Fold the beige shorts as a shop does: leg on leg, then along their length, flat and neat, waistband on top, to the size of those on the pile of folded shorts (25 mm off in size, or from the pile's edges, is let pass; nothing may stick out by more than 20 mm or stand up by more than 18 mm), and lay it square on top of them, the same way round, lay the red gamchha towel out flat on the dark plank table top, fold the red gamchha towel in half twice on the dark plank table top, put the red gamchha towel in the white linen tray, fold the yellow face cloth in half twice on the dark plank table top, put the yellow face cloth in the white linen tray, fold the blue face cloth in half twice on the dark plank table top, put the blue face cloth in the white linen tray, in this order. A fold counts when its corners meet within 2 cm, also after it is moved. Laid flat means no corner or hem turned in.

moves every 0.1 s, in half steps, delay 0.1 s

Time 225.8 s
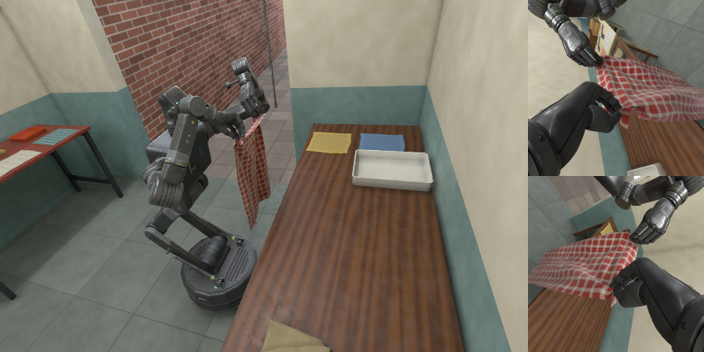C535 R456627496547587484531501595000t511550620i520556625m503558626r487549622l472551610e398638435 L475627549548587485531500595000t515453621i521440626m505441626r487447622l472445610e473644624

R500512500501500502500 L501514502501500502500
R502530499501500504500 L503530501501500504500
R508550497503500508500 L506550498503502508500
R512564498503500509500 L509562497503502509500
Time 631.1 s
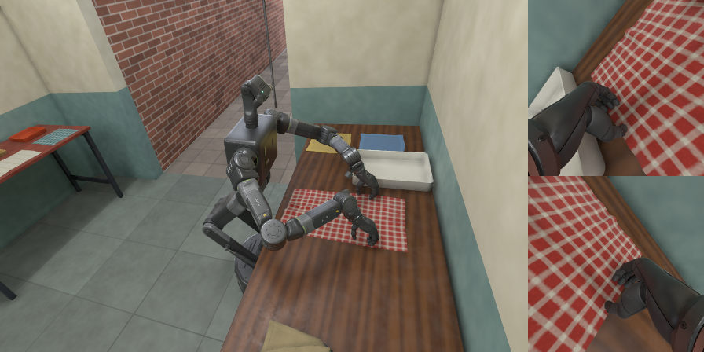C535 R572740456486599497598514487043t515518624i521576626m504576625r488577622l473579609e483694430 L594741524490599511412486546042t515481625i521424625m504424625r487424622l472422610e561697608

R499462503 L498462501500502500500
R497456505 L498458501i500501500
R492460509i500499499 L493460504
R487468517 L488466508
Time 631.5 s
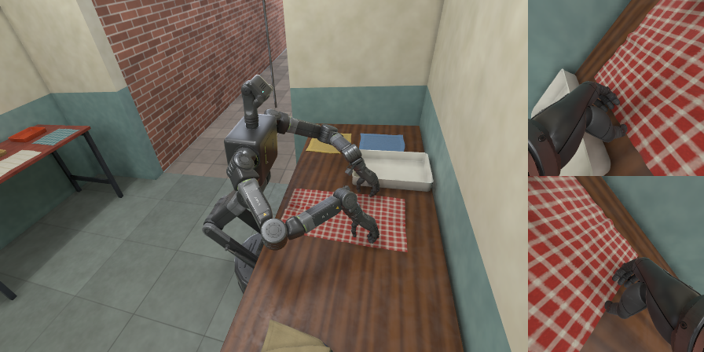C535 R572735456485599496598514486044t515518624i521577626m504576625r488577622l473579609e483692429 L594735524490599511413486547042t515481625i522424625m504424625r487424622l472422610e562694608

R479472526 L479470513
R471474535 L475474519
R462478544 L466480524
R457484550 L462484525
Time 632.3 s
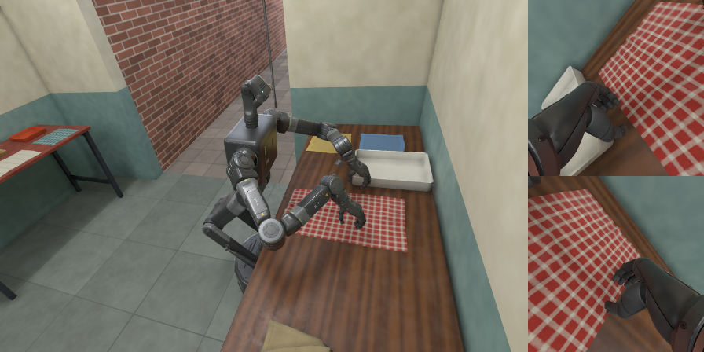C535 R561728469486599496598514486043t515518624i521576625m504576625r488577622l473579609e481692428 L584727530490599511413486547042t515481625i522424625m504424625r487424622l472422610e562693614

hold
hold
R498498501
B497499500
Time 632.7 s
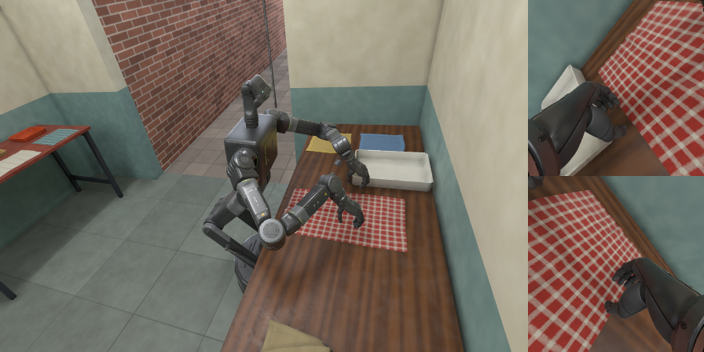C535 R560728470485599496598514486043t515518624i521576625m504576625r488577622l473579609e481692428 L583727531490599511413486547042t515481625i522424625m504424625r487424622l472422610e562693615

B490497500
B479493500
B468490500
B458487500
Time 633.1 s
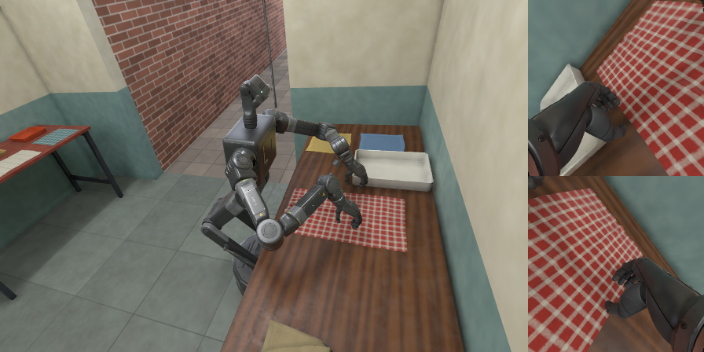C535 R557728470485599496598514486043t515518624i521576625m504576625r488577622l473579609e477692428 L580728531490599511413486547042t515481625i522424625m504424625r487424622l472422610e558693615

B450484501
B443482501
B438480501
B436480500
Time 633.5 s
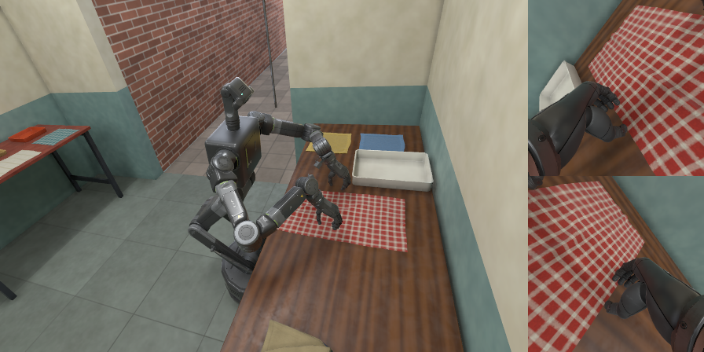C535 R534727470485599496598514486043t515518624i521576625m504576625r488577622l473579609e456692428 L558727532490599511413486546042t515481625i522424625m504424625r487424622l472422610e536693615

B437480500
B438481500
B442481501
B448483500
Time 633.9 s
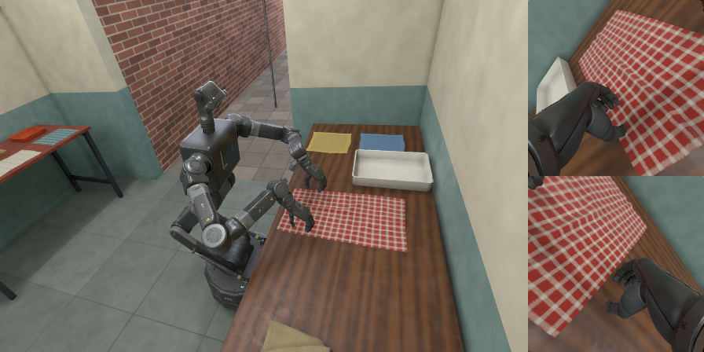C535 R506728471485599496598514486043t515518624i521576625m504576625r488577622l473579609e427692428 L529727532490599511413486546042t515481625i522424625m504424625r487424622l472422610e507693615

B455486500
B463489500
B474492501
B485495500
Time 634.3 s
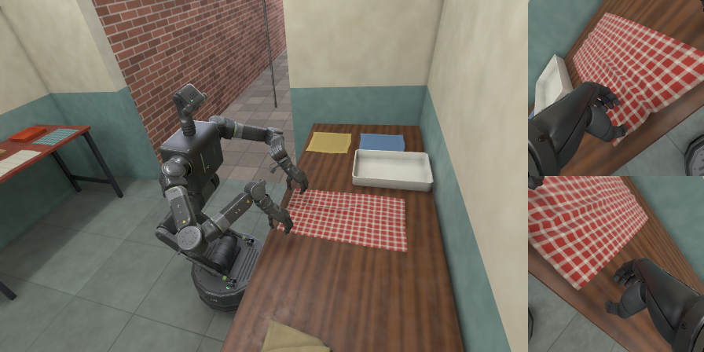C535 R484727471486599496598514486043t515518624i521576625m504576625r488577622l473579609e406692429 L507727532490599511412486546042t515481625i522424625m504424625r487424622l472422610e486693615

hold
hold
hold
hold
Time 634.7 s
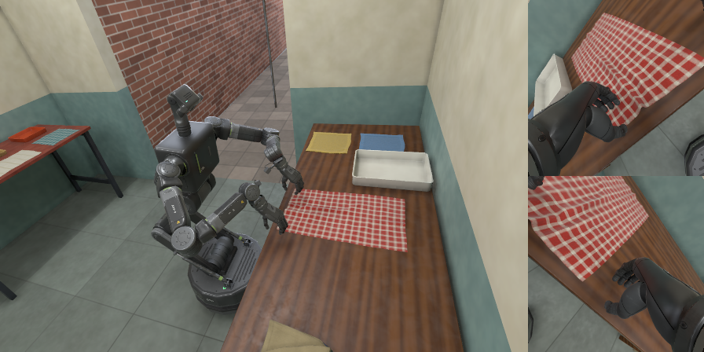C535 R481728471485599496598514486043t515518624i521576625m504576625r488577622l473579609e402692429 L504727532490599511412486546042t515481625i522424625m504424625r487424622l472422610e482693615

hold
hold
hold
hold
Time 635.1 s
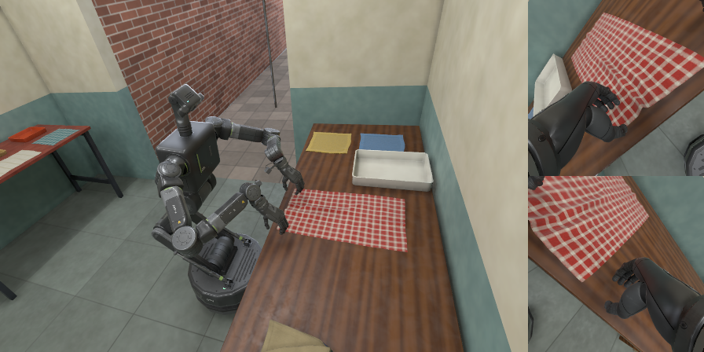C535 R481727471485599496598514486043t515518624i521576625m504576625r488577622l473579609e402692429 L504727532490599511413486546042t515481625i522424625m504424625r487424622l472422610e483693615

hold
hold
hold
R501500510 L501502510
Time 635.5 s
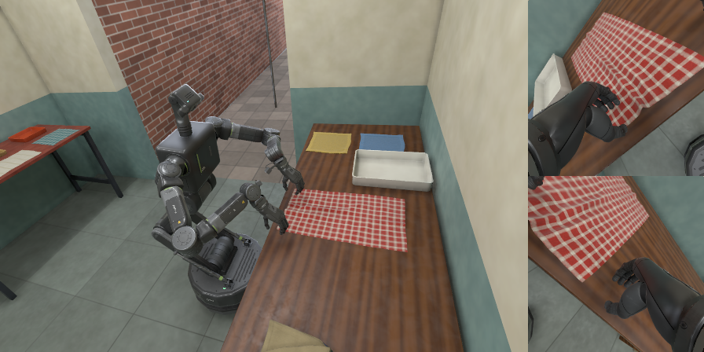C535 R481728471485599496598514486043t515518624i521576625m504576625r488577622l473579609e402692429 L504727532490599511413486546042t515481625i522424625m504424625r487424622l472422610e483693615

R505506522 L505506522
R509512535 L509512535
R510514543 L512514542
R512516549 L513516546
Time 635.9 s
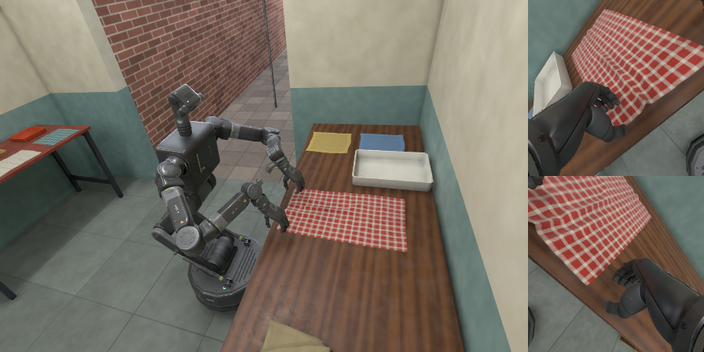C535 R482729475485599496598514486043t515518624i521576625m504576625r488577622l473579609e405693430 L506729536490599511412486546042t515481625i522424625m504424625r487424622l472422610e482694619

R512516551 L513518548
R513516548 L513518548
R513516546 L513516546
R510514539 L510514537
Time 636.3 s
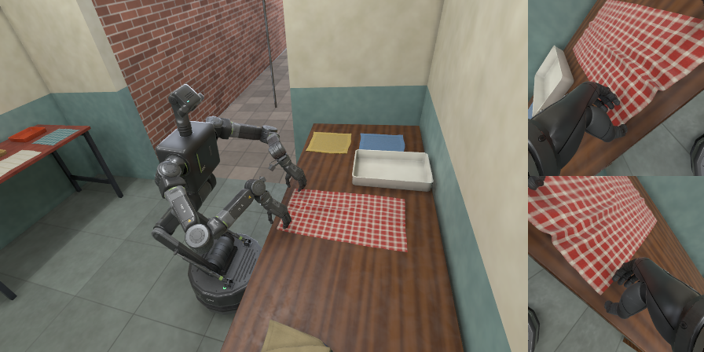C535 R485733484485599496598514486043t515518624i521576625m504576625r488577622l473579609e411697435 L509733545490599511413486546042t515481625i522424625m504424625r487424622l472422610e479695628

R507510529 L507510527
R503504516 L503504516
hold
hold
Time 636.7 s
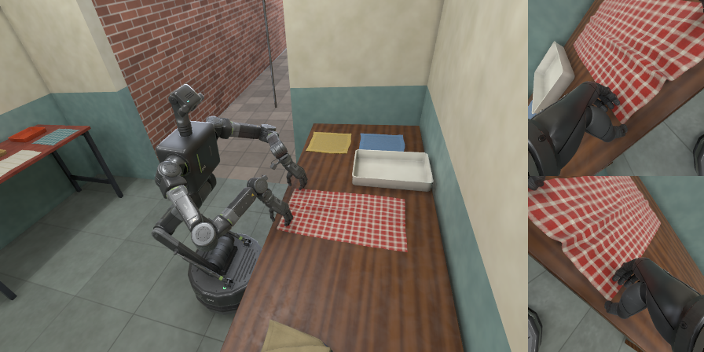C535 R487735489485599496598514486043t515518624i521576625m504576625r488577622l473579609e415699439 L510735550490599511413486546042t515481625i522424625m504424625r487424622l472422610e477695633

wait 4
L497498499
hold
hold
hold
R498504501 L498504501
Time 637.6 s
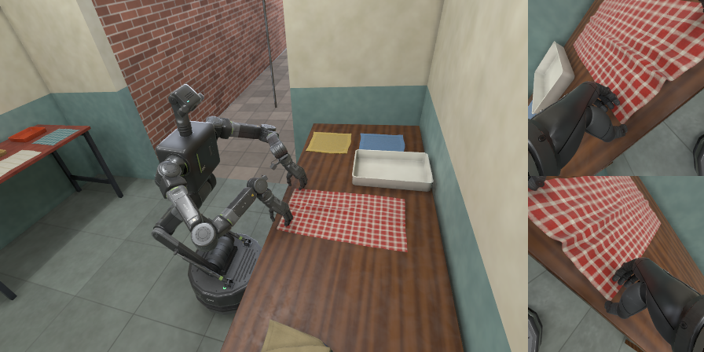C535 R487735489485599496598514486043t515518624i521576625m504576625r488577622l473579609e415699439 L510735550490599511413486546042t515481625i522424625m504424625r487424622l472422610e477695633

R498510501 L500510500
R497516499 L500516500
R499516498502498499500 L500514500
R500516500 L498514501
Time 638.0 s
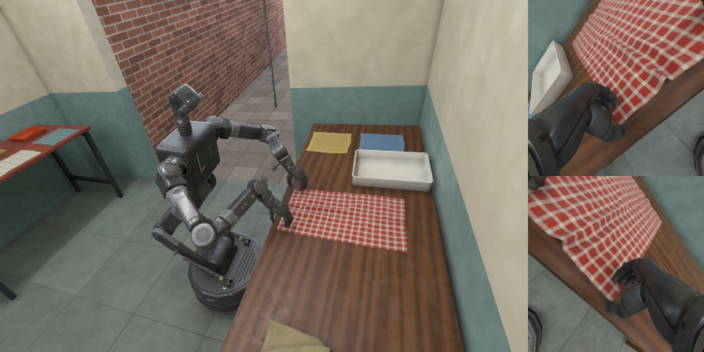C535 R487737489485599496598514486043t515518624i521576625m504576625r488577622l473579609e414700439 L510738550490599511413486546042t515481625i522424625m504424625r487424622l472422610e477696633

R498514501 L498514501
R498508501
hold
L498498501
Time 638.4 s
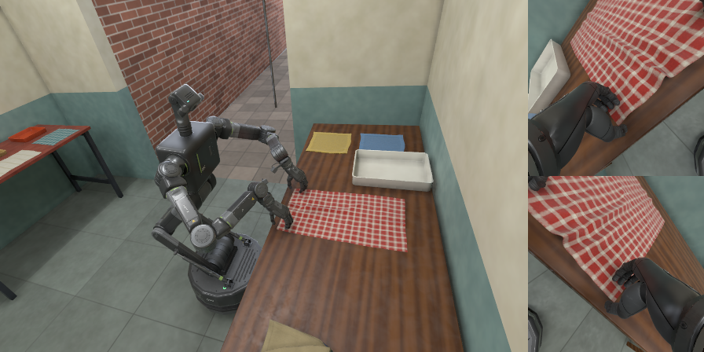C535 R487740489485599497598514487043t515518624i521576625m504576625r488577622l473579609e413701439 L510740550490599511413486546042t515481625i522424625m504424625r487424622l472422610e476697633

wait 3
R498500501 L498500501
R498502501
L498502501
R498502501
R498502501 L498500501
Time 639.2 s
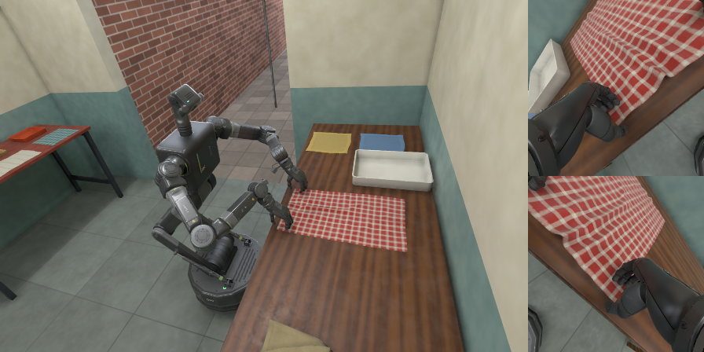C535 R487741489486599497598514487043t515518624i521576625m504576625r488577622l473579609e413702439 L510741550490599511413486546042t515481625i521425625m504424625r487424622l472422610e476698633

Ri500500501 L498502501i499500500
R497502499i500501501
hold
L499500503500500500500
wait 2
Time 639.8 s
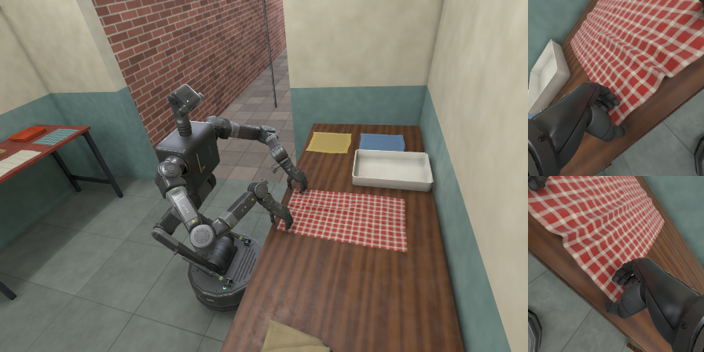C535 R487741489486599497598513487043t515518624i521575625m504576625r488577622l473579609e413702439 L510741550490599511413487547042t515481625i521425625m504424625r487424622l472422610e476698633

R495504497 L497502503
R489502493i500502500 L491502505
R486502490 L487500506
R486502488i500502500 L485500507i501500501
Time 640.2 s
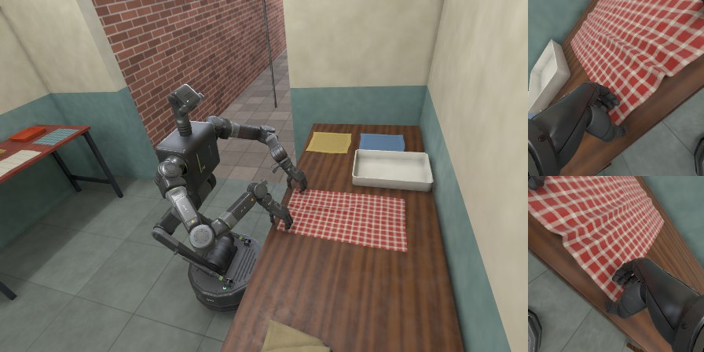C535 R486741489486599497598513487043t515518624i521576625m504576625r488577622l473579609e412702439 L509741550491599510412487547042t515481625i520424625m504424625r487424622l472422610e476698634

R487500487 L485500507
R487500485i500501501 L485500507
R485500486 L485500507i500501500
R486502488 L485500507
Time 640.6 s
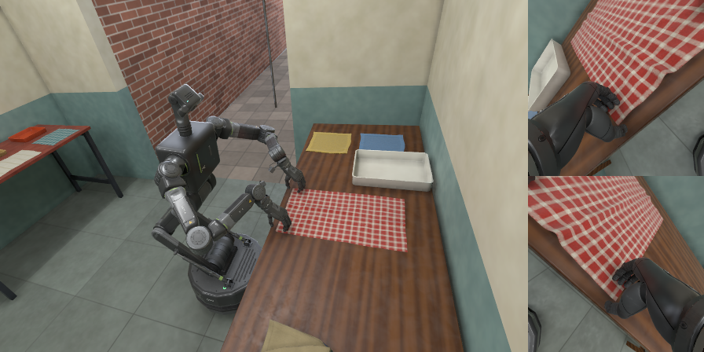C535 R484740486486599497598513487044t515518624i521578626m504576625r488577622l473579609e410701437 L507740551491599511412487546042t515481625i521424626m504424625r487424622l472422610e475698635

R489502491i499499500 L487500506i500501499
Ri499498500
hold
hold
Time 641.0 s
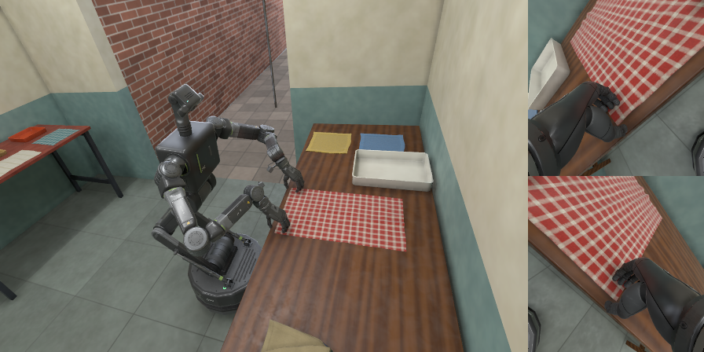C535 R483740485486599497598513487044t515518624i521577626m504576625r488577622l473579609e408701436 L505741552490599511412486546042t515481625i521424625m504424625r487424622l472422610e474698636

R496502499i500498499
R490502501 L492500502
R484500503 L485500505
R480500504 L479500507i499501500
R480500504 L479500507
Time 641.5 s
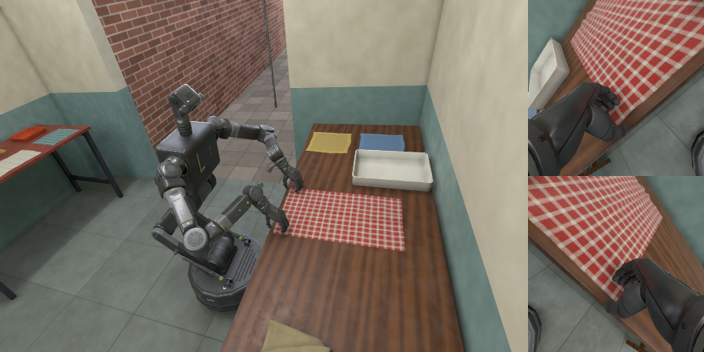C535 R481741485486599497598514487043t515518624i521576625m504576625r488577622l473579609e407701435 L504741553491599511413487547042t515481625i521424625m504424625r487424622l472422610e474698637

R482500504 L481498506
R483500506 L481498506
R482500504 L481500506
R481500506 L479500507
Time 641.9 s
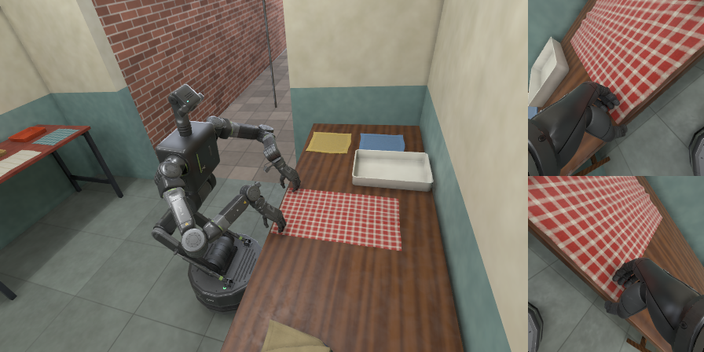C535 R478741486486599497598514487043t515518624i521576625m504576625r488577622l473579609e405701435 L500741554490599511413486547042t515481625i520425625m504424625r487424622l472422610e473699638

R480500504i501499501 L479498507
R483500506 L479498507
R483500506 L481500506i501501501
R483500506i500499500 L483500506
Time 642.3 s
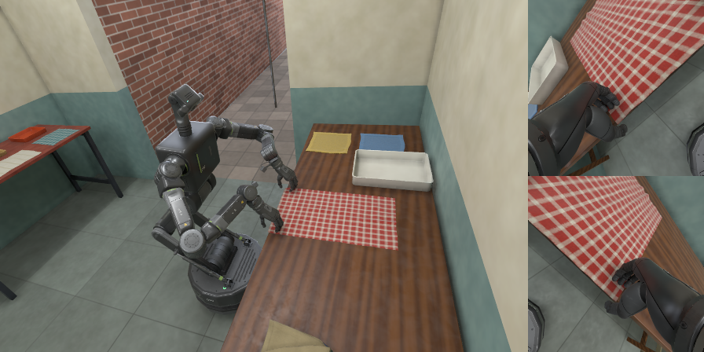C535 R475740487486599497598513487043t515518624i521576626m504576625r488577622l473579609e404701434 L497741555490599511412486546042t515481625i520425625m504424625r487424622l472422610e472699640

R487500504 L489500504
L492500502
hold
hold
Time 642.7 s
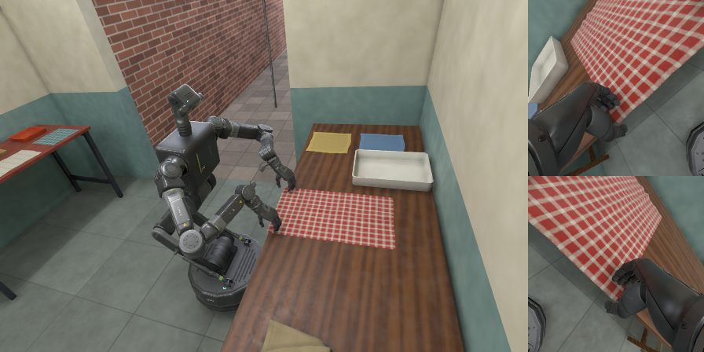C535 R473741487486599497598514487043t515518624i521575626m504576625r488577622l473579609e403702434 L495740556491599511412487546041t515481625i521425626m504424625r487424622l472422610e472699641

Li500500499
R498492501 L498492501
R494478502 L494478502
R492472502499500498500i499501499 L494472502
R492478502499502496500 L492480502499500498500
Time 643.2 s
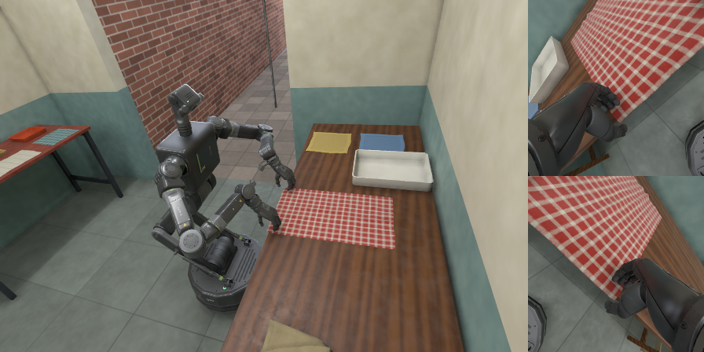C535 R473738487486599497598514487043t515518624i521575626m504576625r488577622l473579609e403701434 L494738556490599511413486546041t515481625i521425625m504424625r487424622l472422610e472699640

R490492503498502494500i500501500 L492492502498498494500t500501500i500499500r500499500
R490498503497504490500 L490498503496496489500
R490500503498504486500 L491498505493496485500
R490500501496506480500 L491498505493494483500
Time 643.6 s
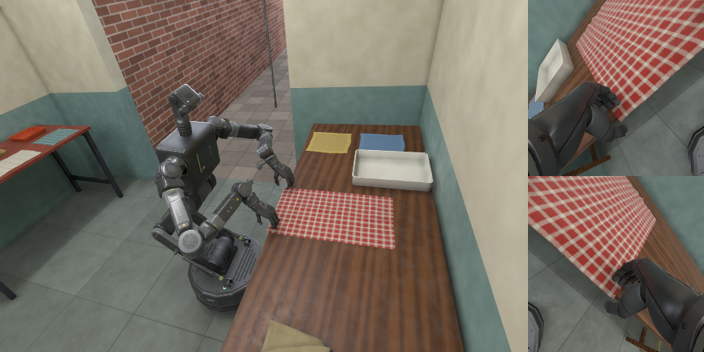C535 R471737488490599496598509485043t515518624i521576625m504576625r488577622l473579609e402701433 L493737556495599509411491545042t515482624i521424625m504424625r487424622l472422610e472699641

R490500501495508477500 L491500505491494480500
R489502504494508475500 L490502503490492476500
R490502503495508472500m500501500 L491504505488492475500m500499500l500499500
R490502503495508470500 L491504505487492473500
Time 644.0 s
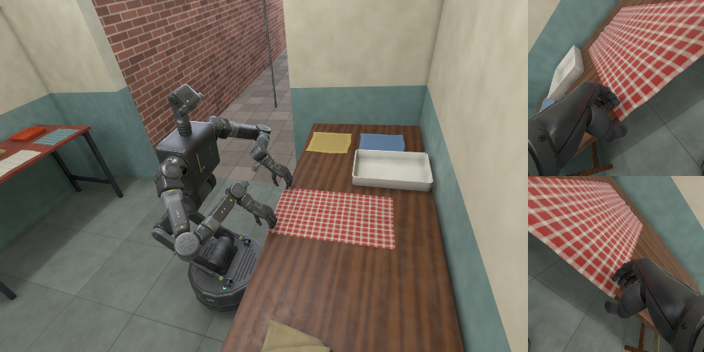C535 R470737488506600492598493480043t515518624i521576625m504576625r488577622l473579609e398703433 L493737557509600503409507541043t515482624i521424625m504424625r487423622l472422610e468701644

R490504503494508468500 L491504505486492471500
R490504503492508469500 L490504503488492470500
R492504501491508467500t500499500i500501500l500501500e472520505 L490504503488492468500t500501500i500499500e476520512
R492504501491508467500 L492504502486494469500
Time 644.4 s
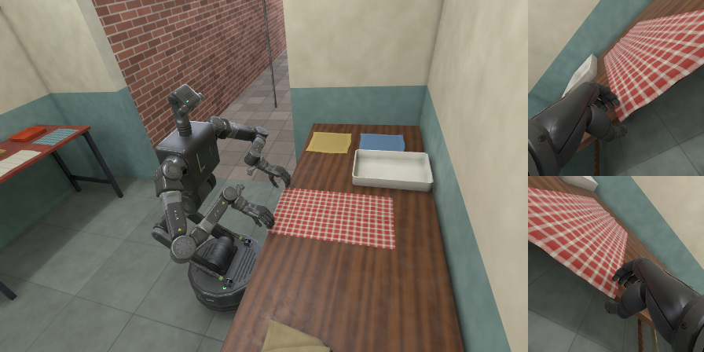C535 R469738488526596487593471476044t515518624i521576625m504576625r488577622l473579609e392708433 L492738557528596495411528535043t515482624i521424625m504423625r487423622l472421610e463706647

R492506502492506469500 L493504504486494471500
R492506502494506468500 L495506504488494470500
R492506502493504471500 L495506504489496472500
R494506502493502471500 L494506502489498472500
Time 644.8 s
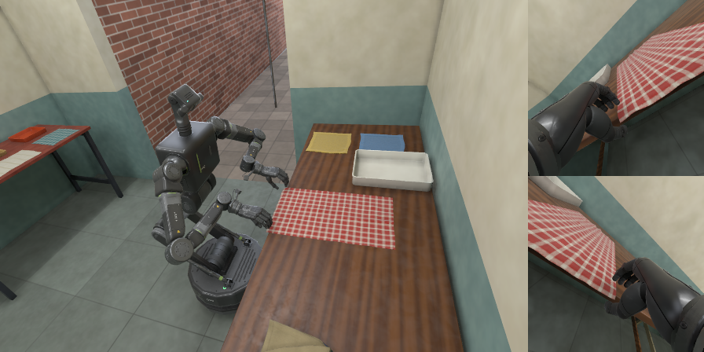C535 R469739488546587481583451473045t515517624i521577625m504576625r488577622l473579609e386712435 L491739558548587489417549528044t515483624i521423625m504423625r487423622l472421610e458710649

R494506502493500473500 L494506502490500474500
R494506502494500475500 L494508502492500475500
R494508500492500475500e485510505 L494508502492500475500
R496508501492502475500e490510507 L496508501490500476500
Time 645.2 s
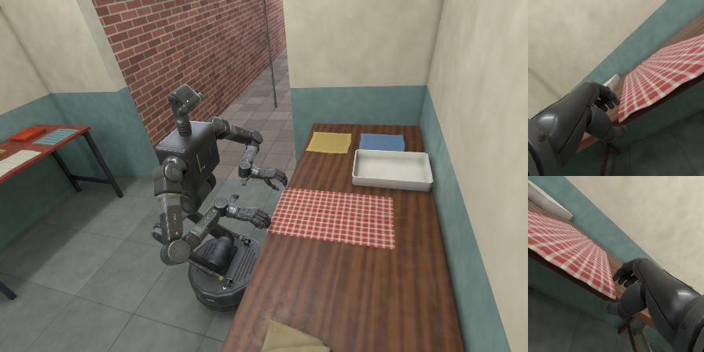C535 R468740489560576477573436476045t515517624i521577625m504576625r488577622l473579609e381715437 L490740558562577483427564524044t515483624i521423625m504423625r487423622l472421610e454713650

R496510501494500475500 L496510501490500476500
R496510501494500475500 L496510501490500476500e489510497
R496512501492500475500 L494512502492500475500e492512496
R496512501492500475500 L496512501492500475500
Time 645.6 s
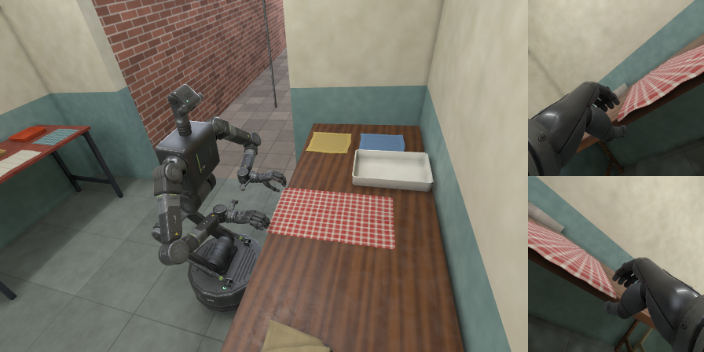C535 R467741489572564474560423479045t515517624i521577625m504576625r488577622l473579609e379717438 L490742558574564479439577519044t515483624i521423625m504423625r487423622l472421610e450716651

R496514501494498475500 L497514503492500475500
R496514501494498475500 L499512503490502476500
R496514501492498475500 L498512501490502476500
R498512501492498475500 L498514501492502475500
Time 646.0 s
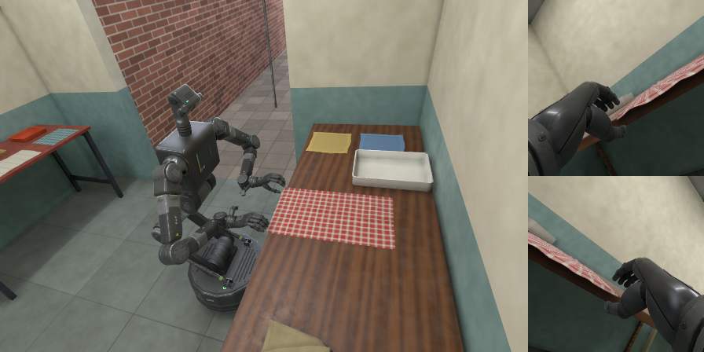C535 R467744489582549472546413484045t515517624i521577625m504576625r488577622l473579609e377720441 L490743558583549475453587514044t515483624i521423625m504423625r487423622l472421610e448718650

R500512500493498477500 L498512501493502477500
R499510498494498483500 L498510501494502483500
R498506501496498489500 L498506501496502489500
R500502500
